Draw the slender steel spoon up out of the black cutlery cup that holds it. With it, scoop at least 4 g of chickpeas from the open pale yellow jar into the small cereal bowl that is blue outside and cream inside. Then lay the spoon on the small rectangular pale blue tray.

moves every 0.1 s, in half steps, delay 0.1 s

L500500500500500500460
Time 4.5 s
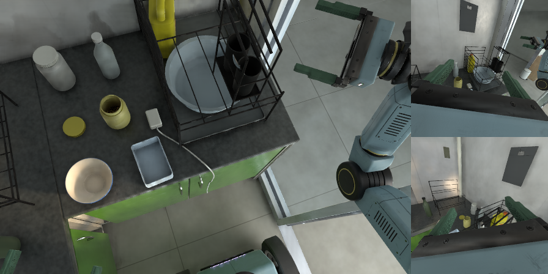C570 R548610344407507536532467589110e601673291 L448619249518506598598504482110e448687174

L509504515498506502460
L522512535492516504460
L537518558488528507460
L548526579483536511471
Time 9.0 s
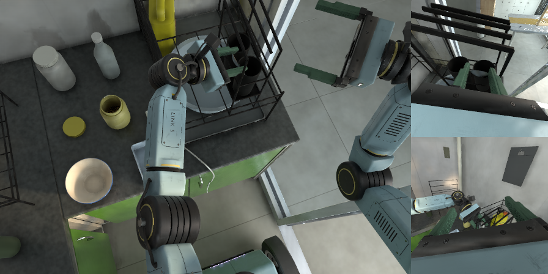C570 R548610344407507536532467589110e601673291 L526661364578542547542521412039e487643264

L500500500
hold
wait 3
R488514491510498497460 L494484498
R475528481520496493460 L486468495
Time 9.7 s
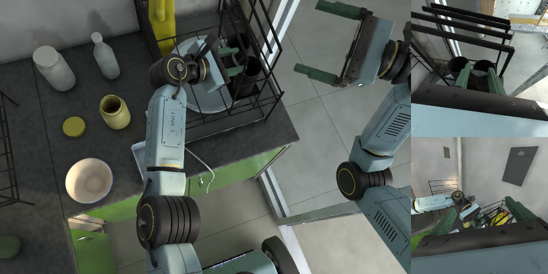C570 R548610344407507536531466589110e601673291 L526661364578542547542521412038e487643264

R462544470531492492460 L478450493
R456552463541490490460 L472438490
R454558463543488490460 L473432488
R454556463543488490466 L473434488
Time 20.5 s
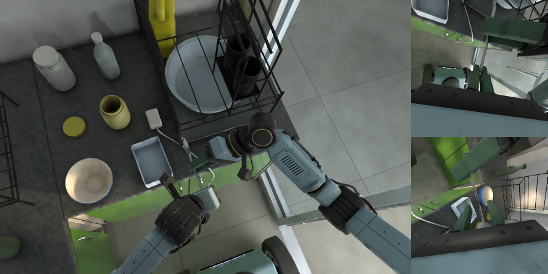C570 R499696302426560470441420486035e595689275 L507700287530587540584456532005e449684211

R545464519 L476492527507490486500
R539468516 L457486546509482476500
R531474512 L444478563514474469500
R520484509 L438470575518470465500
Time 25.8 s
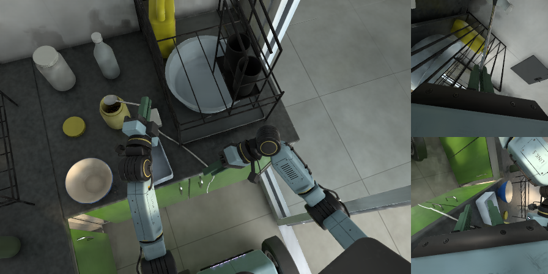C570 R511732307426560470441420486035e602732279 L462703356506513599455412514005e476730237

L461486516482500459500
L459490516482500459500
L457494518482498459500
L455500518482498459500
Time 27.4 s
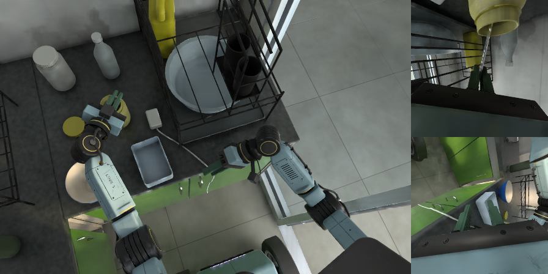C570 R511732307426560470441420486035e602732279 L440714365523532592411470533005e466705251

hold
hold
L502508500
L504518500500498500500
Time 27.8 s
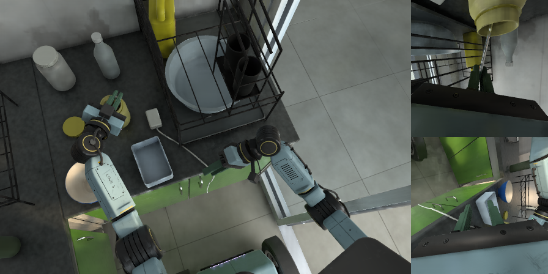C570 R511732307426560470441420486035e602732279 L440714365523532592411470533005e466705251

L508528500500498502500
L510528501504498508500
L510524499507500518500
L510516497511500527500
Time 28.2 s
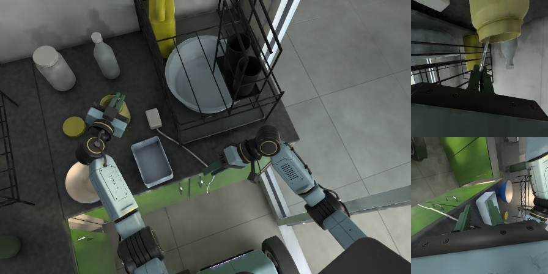C570 R511732307426560470441420486035e602732279 L441719365521531593411467532005e468708250

L514502493512500531500
L523488491514500533500
L529480488514500535500
L535482486514500533500e527544479
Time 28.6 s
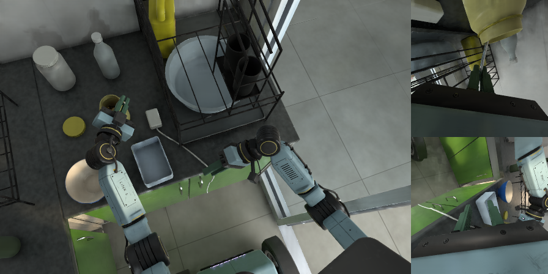C570 R511732307426560470441420486035e602732279 L445720364515527595420446528005e471717246

L535486486514502533500e527538479
L535492488514502533500
L531496488512500531500
L531500490512500529500
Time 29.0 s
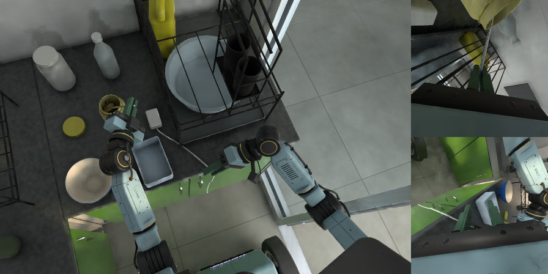C570 R511732307426560470441420486035e602732279 L452717361509521597437426522005e476726241

L529496490511500525500
L527496489509500519500
L521498491507500516500
L514506495505500514500
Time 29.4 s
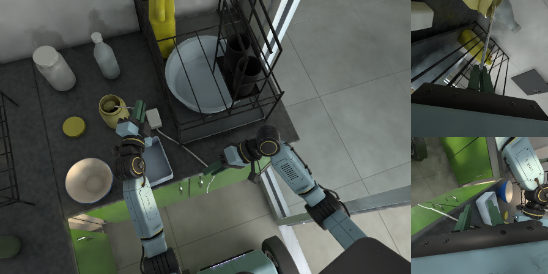C570 R511732307426560470441420486035e602732279 L458716358506515599451414516005e480731237

L506506496504500508500
hold
hold
hold
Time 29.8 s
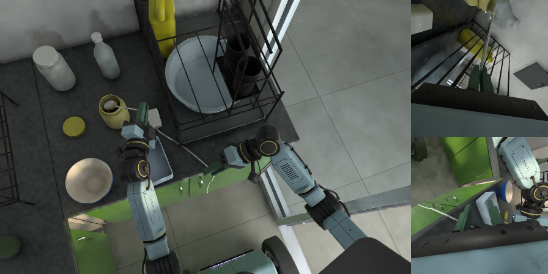C570 R511732307426560470441420486035e602732279 L460717358505512599457411513005e480733235

hold
L496488502495500490500
L490474503491500479500
L486458507486500467500
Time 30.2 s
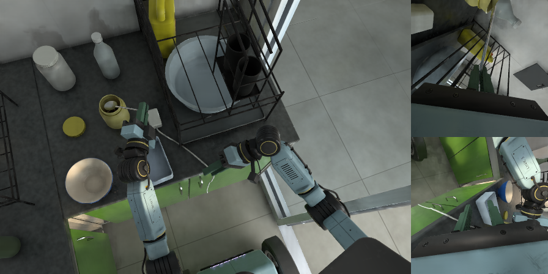C570 R511732307426560470441420486035e602732279 L459716358505514599454412515005e480732236

L479456509482500459500
L469460512482500457500
L461474516482500457500
L455480518482500457500
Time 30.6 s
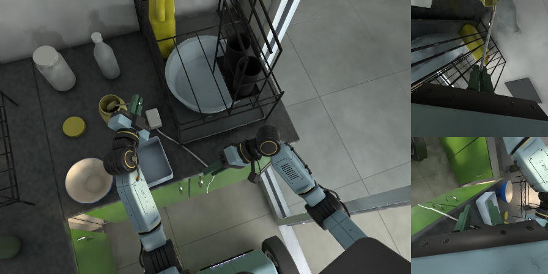C570 R511732307426560470441420486035e602732279 L455708360511523597432430524005e479724244

L455482520482500457500
L459494518484500461500
L463510514486498467500
L473536511489498477500
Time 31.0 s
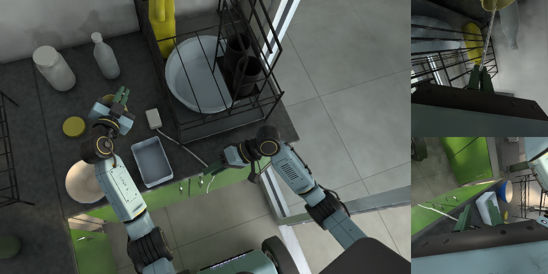C570 R511732307426560470441420486035e602732279 L446704364520530593415458531005e472710251

L480552507493500488500
L486558503496500492500
L490550503
R500500500 L494544502500500502500
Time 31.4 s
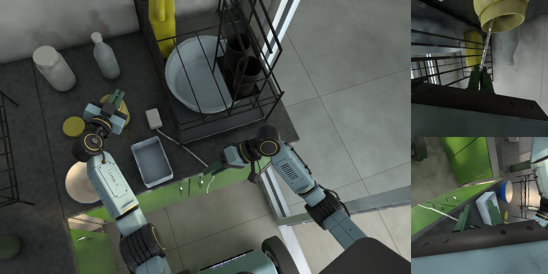C570 R511732307426560470441420486035e602732279 L441714365523532592410471533005e468705252

L496534502502500508500
L500526498507500518500
L506518496512500529500
L512504495514500533500
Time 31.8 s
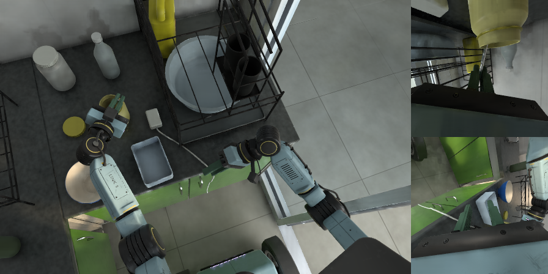C570 R511732307426560470441420486035e602732279 L441722365521532592412465532005e468707251

L520488493514500535500
L529480490514500535500
L533478486514500535500
L535484486516500535500
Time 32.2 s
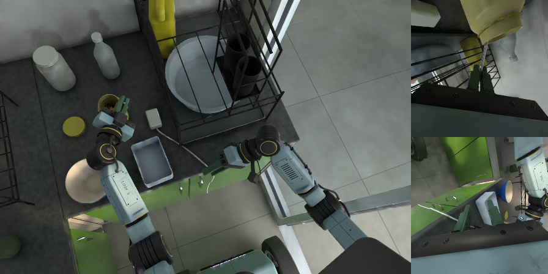C570 R511732307426560470441420486035e602732279 L444720364514527595424441527005e473717247

L535490486516502535500e531542480
L531496488514502533500e527536479
L529498488512500531500
L529494488511500523500
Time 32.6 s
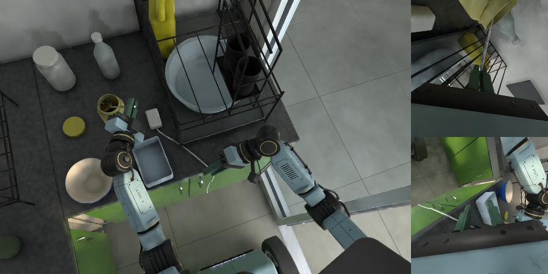C570 R511732307426560470441420486035e602732279 L452718361508519598442421520005e479727242

L527490489507500516500
L522494493507500516500
L516504495505500514500
L508506496504500508500
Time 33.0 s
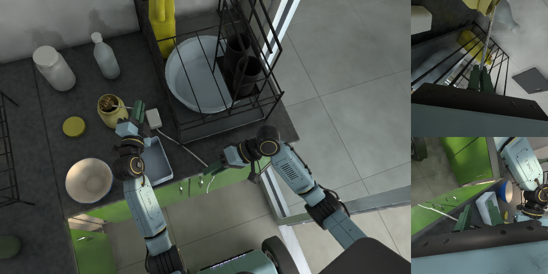C570 R511732307426560470441420486035e602732279 L457717359505514599454412515005e483731238

hold
hold
hold
L500498500
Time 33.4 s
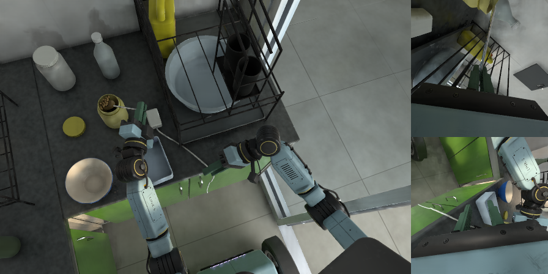C570 R511732307426560470441420486035e602732279 L458718358505513599457411514005e483732237

L500496498500500498500
L502492496
L506492496498500498500
L508494496
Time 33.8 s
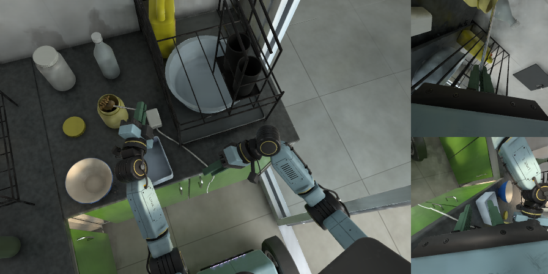C570 R511732307426560470441420486035e602732279 L458717358505513599457411514005e484732237

L508496496
L508498496502502502500
L506498498
hold
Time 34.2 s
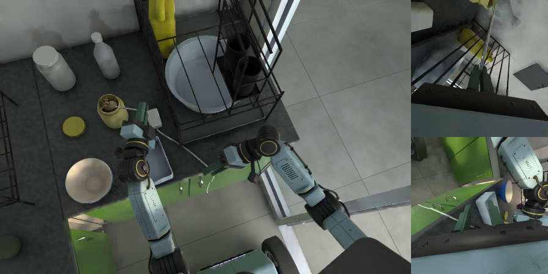C570 R511732307426560470441420486035e602732279 L460716357506513599456411514005e485733237

hold
hold
hold
hold
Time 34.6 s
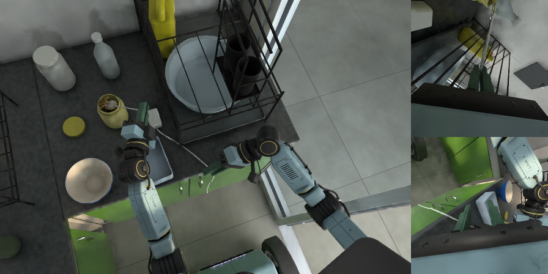C570 R511732307426560470441420486035e602732279 L460716357506513599457411514005e485733237

hold
hold
hold
hold
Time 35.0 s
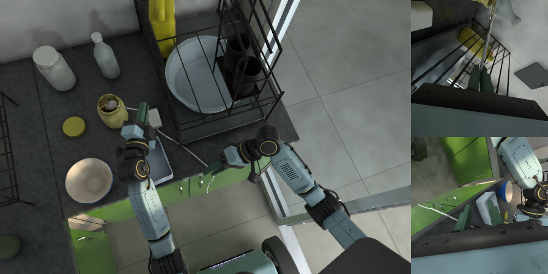C570 R511732307426560470441420486035e602732279 L460716357506513599457411514005e485733237

hold
hold
hold
hold
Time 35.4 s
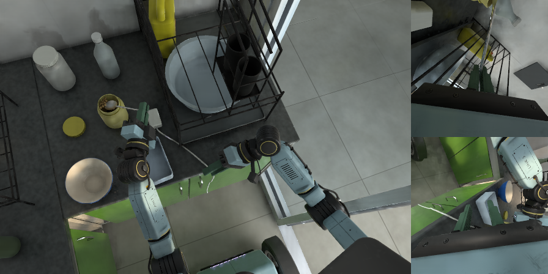C570 R511732307426560470441420486035e602732279 L460716357506513599457411514005e485733237

hold
hold
hold
L504502498502498504500
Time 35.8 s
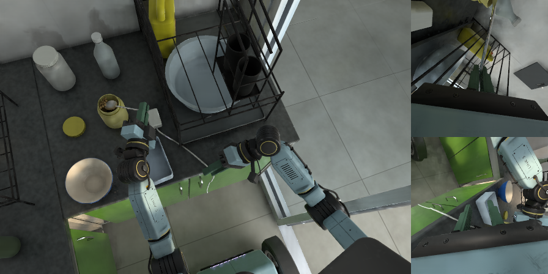C570 R511732307426560470441420486035e602732279 L460716357506513599457411514005e485733237

L506506496502498506500
L508508496504500508500
L508510496505500510500
L508512496505500512500
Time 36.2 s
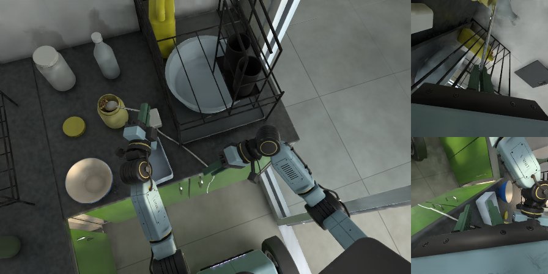C570 R511732307426560470441420486035e602732279 L461717356505512599460409513005e485734236

L508514496505500514500
L508514496505500514500
L508516496505500514500
L508516498507500516500
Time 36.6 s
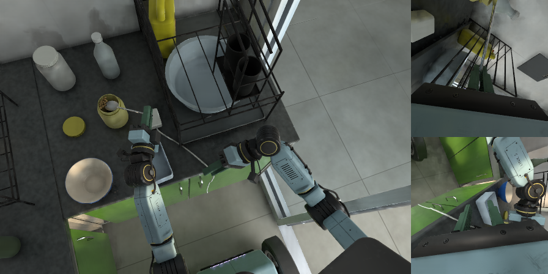C570 R511732307426560470441420486035e602732279 L463720356503508600469405509005e485737233

L508516498507500516500
L506514496505500512500
L504510496504500508500
hold
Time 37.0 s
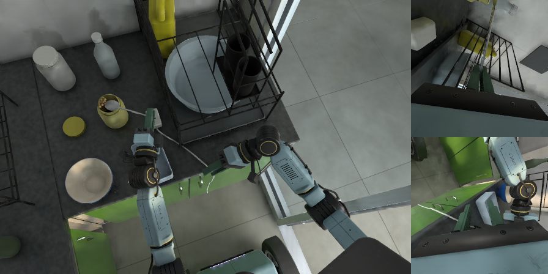C570 R511732307426560470441420486035e602732279 L465723355503504600480402505005e484738230

L502502500
L500500500500500502500
hold
hold
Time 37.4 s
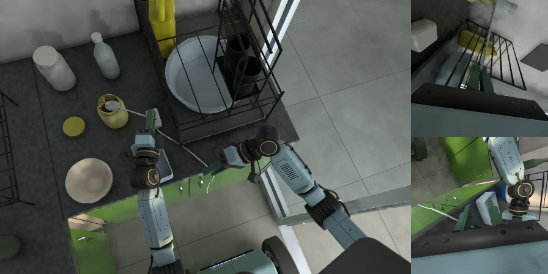C570 R511732307426560470441420486035e602732279 L465724355503504600482402504005e484739230

hold
hold
hold
hold
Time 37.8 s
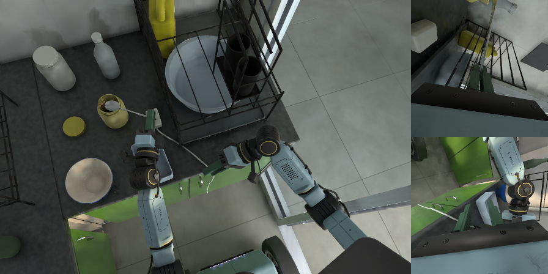C570 R511732307426560470441420486035e602732279 L465724355503504600483402504005e484739230

hold
hold
hold
hold
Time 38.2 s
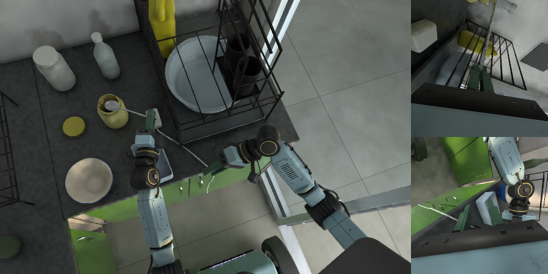C570 R511732307426560470441420486035e602732279 L465724355503504600482402504005e484738230

hold
hold
hold
hold
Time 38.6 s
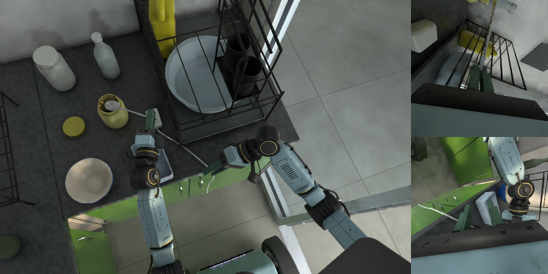C570 R511732307426560470441420486035e602732279 L465724355503504600482402504005e484738230

hold
hold
hold
hold
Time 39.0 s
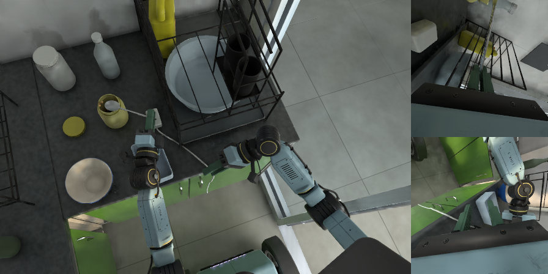C570 R511732307426560470441420486035e602732279 L465724355503504600482402504005e484738230

hold
hold
L496486502497500490500
L492472504493500480500
